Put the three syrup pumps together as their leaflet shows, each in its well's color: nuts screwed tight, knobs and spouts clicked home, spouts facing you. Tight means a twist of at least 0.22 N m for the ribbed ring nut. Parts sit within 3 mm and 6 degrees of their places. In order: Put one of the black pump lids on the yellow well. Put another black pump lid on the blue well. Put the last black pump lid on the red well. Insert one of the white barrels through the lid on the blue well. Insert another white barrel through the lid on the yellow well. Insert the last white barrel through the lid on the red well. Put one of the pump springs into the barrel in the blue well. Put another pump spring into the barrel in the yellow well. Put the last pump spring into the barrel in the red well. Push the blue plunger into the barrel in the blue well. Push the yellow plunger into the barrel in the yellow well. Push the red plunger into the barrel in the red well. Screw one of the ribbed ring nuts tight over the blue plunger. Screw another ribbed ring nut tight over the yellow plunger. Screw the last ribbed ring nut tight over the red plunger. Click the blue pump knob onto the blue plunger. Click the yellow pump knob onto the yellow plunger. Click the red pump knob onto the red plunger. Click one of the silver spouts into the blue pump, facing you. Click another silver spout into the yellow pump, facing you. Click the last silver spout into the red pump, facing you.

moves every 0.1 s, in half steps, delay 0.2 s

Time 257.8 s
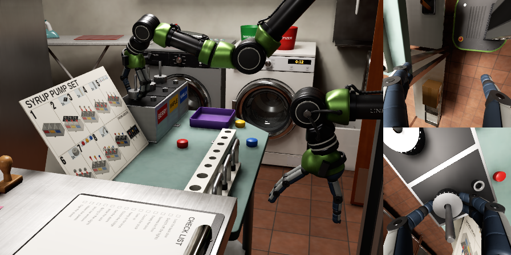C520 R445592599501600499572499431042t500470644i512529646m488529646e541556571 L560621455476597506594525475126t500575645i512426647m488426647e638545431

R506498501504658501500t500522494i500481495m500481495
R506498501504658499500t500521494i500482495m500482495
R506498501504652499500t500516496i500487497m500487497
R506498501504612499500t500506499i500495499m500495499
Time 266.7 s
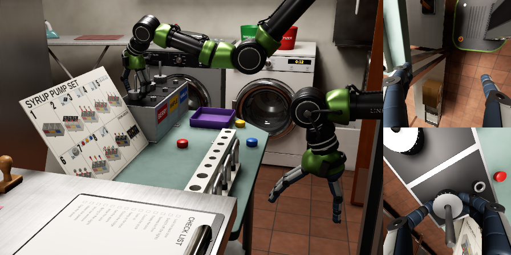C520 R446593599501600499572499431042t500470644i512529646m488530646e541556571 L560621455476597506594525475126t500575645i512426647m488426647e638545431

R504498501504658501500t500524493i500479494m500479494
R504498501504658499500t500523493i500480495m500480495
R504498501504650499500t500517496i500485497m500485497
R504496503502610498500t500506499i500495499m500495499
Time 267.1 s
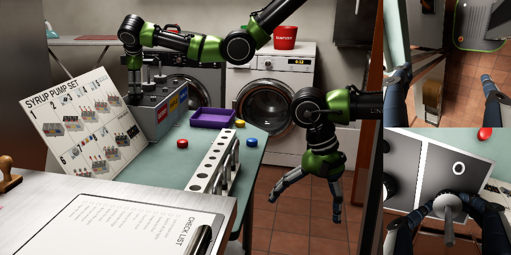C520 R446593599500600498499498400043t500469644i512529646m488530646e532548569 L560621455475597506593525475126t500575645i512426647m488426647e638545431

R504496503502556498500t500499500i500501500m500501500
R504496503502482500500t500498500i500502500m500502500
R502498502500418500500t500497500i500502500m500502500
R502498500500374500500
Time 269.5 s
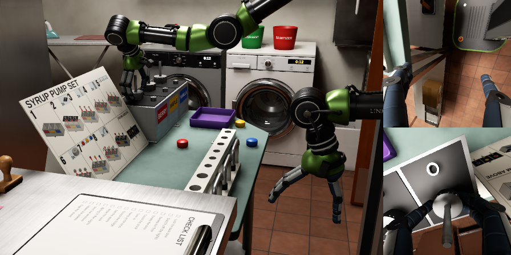C520 R446593599500600500447500415046t500467645i512531646m488532646e522537571 L560621455476597506594525475126t500575645i512426647m488426647e638545431

R502498500502354500500
R502496500502348500500i500502500m500501500
R502496502502346502500m500501500
R502496502502344502500
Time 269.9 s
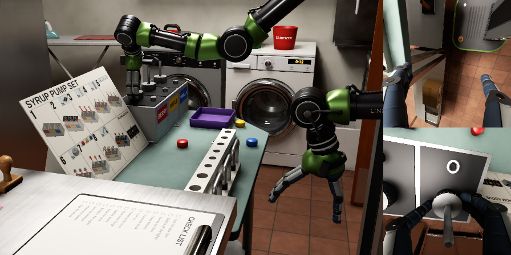C520 R446593599500600499507498400051t500465645i512533647m488534646e530546569 L560621455475597506593525475126t500575645i512426647m488426647e638545431

R502498502504352503500t500499501i500496500m500496500
R500498502503390505500i500495500m500495500
R500498502503444505500i500495500
R502500500502518502500t500506499
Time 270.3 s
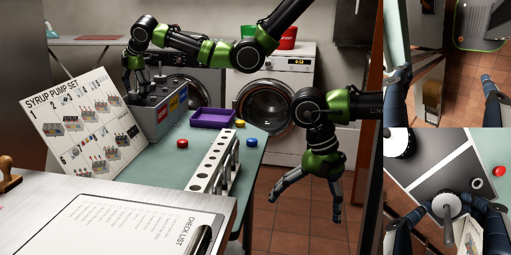C520 R446593599501600499577498436051t500464645i512533647m488533646e540555571 L560621455476597506593525475126t500575645i512426647m488426647e638545431

R504500501500582500500t500522494i500486496m500486496
R504500501500626500500t500537485i500473491m500472491
R502498500500646500500t500542479i500467487m500466487
R504498501502654500500t500539482i500469488m500469488
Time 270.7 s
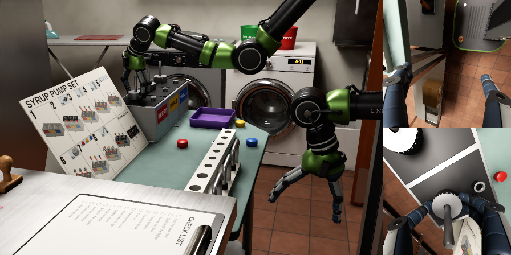C520 R446593599501600499572499431043t500468644i512528646m488529646e542556571 L560621455475597506593525475126t500575645i512426647m488426647e638545431

R504496501502656500500t500537484i500469489m500468489
R504496501504658499500t500535485i500470489m500469489
R504496501504650499500t500534486i500471490m500470490
R506496501504610499500i500472490m500471490
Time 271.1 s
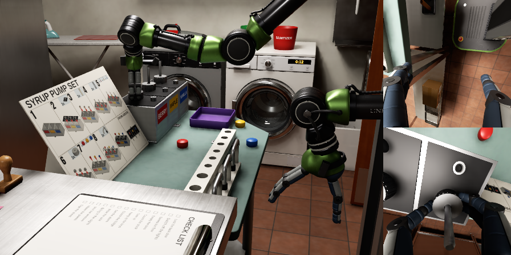C520 R446594599500600498500498400042t500470644i512528646m488529646e532548569 L560621455476597506593525475126t500575645i512426647m488426647e638545431

R506496503504566499500t500533487
R506496503502528498500i500472491m500472491
hold
Rt500532488i500473491
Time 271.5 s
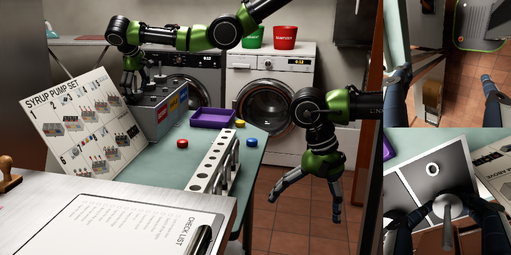C520 R446594599500600500445500416042t500470644i512528646m488529646e522537571 L560621455476597506594525475126t500575645i512426647m488426647e638545431

hold
Rt500524492i500479494m500478494
R504496501t500508498i500493499m500492499
R504494501500494500500t500499500i500501500m500501500
R502496500500466500500t500498500i500502500m500502500
R502496500500432500500t500497500i500502500m500502500
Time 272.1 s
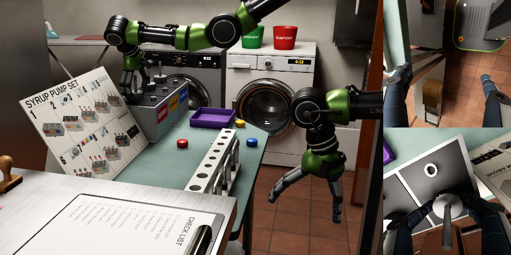C520 R446594599500600500443500418043t500469644i512529646m488530646e522536571 L560621455476597506594525475126t500575645i512426647m488426647e638545431

R502498500500404500500i500501500
R502496500502396500500t500506500i500494499m500494499
R502498502502420500500t500526493i500479495m500479495
Rt500541482i500466488m500466488
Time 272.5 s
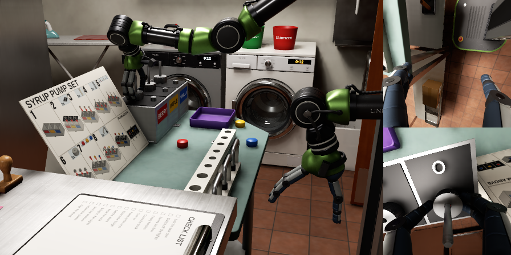C520 R446593599500600499467499406049t500466644i512532646m488533646e526541570 L560621455476597506593525475126t500575645i512426647m488426647e638545431

R502500500t500543477i500464485m500463485
R502500500502498500500t500541479i500465486m500464486
R502502498502532500500t500537483i500467488m500466488
R502502498500566500500t500535485i500469489m500468489
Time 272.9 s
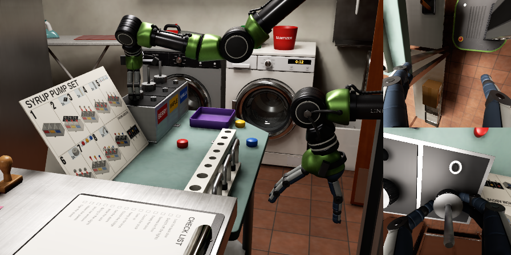C520 R446593599500600500501500400042t500471644i512529646m488530646e531547569 L560621455476597506593525475126t500575645i512426647m488426647e638545431

R502502498500592500500t500534486i500470490m500469490
R504502499502600500500t500533486i500471490m500470490
R504500501502576498500t500532487i500472491m500471491
R504500501502546498500
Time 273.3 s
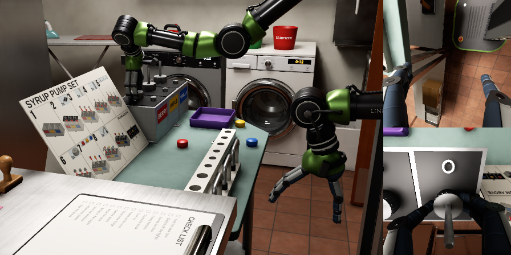C520 R446593599500600499476499403042t500471644i512529646m488530646e527542570 L560621455475597506593525475126t500575645i512426647m488426647e638545431

hold
Rt500531488
Ri500473491
Rm500472491
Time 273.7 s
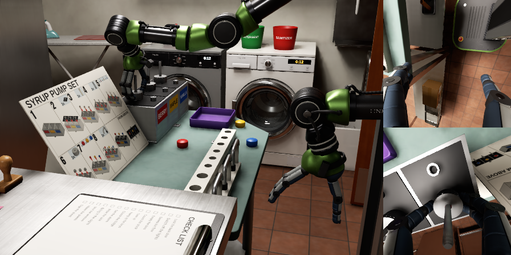C520 R446593599500600500446500416042t500471644i512529646m488530646e522536571 L560621455476597506594525475126t500575645i512426647m488426647e638545431

Rt500524492i500479494m500478494
Rt500508498i500493499m500492499
R502498500502494500500t500499500i500501500m500501500
R502498500500462500500t500498500i500502500m500502500
R502498500500424500500t500497500i500503500m500503500
R502498500500394500500
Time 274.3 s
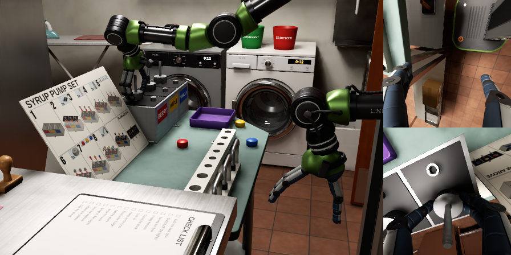C520 R446593599500600500447500415046t500469644i512531646m488532646e522536571 L560621455476597506593525475126t500575645i512426647m488426647e638545431

R502496500502384500500t500506500i500494499m500494499
R502496500502410500500t500526493i500479495m500478495
Rt500541481i500466488m500466488
R500498500t500544476i500464486m500462485
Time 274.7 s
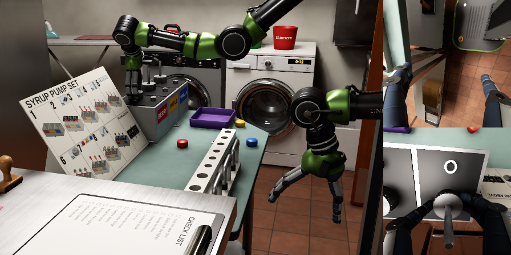C520 R446593599500600499496499400045t500469644i512531646m488532646e529545569 L560621455476597506593525475126t500575645i512426647m488426647e638545431

R500500500502498502500t500542478i500466487m500463486
R502500500502536502500t500539481i500468488m500465487
R502500498502576502500t500537483i500469489m500466488
R502500498500608500500t500535484i500471490m500467489
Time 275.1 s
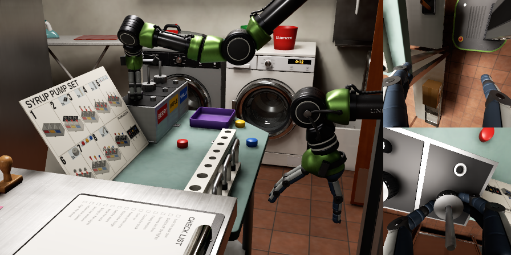C520 R446593599500600500510500401041t500472643i512529646m488531646e532548569 L560621455476597506593525475126t500575645i512426647m488426647e638545431

R502500500502618498500t500534486i500472491m500468490
R502500500502592498500m500469490
R502498502i500473491
hold
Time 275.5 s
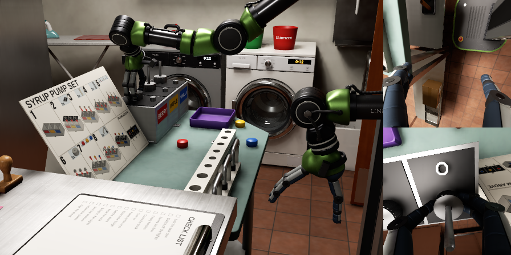C520 R446594599500600499460499408041t500471643i512528646m488532646e526541570 L560621455475597506593525475126t500575645i512426647m488426647e638545431

Rt500532487i500476493m500469491
Ri500477493m500470491
Rt500531488i500478493m500471491
Rt500524492i500483495m500478494
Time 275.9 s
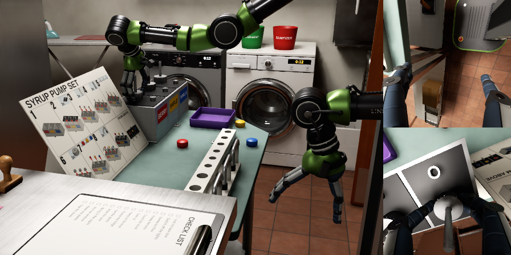C520 R447593598500600499447500415041t500471644i512527646m488532646e522537571 L560621455475597506593525475126t500575645i512426647m488426647e638545431

Rt500508498i500494499m500492499
Rt500499500i500501500m500501500
R499496506t500498500i500502500m500502500
R499492504t500497500i500502500m500503500
R502476502500502500500t500497500i500502500m500503500
R506462499500498500500m500502500
